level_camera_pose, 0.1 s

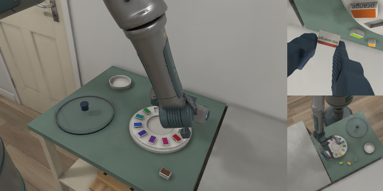R 197 477 569, 40 54 74, -88 0 48, 29. Base. Camera 1336, 3 60 80, 100 -4 0
R549619392540554574412500548029 B500500500

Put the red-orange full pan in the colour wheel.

R541620384535555576409499542023
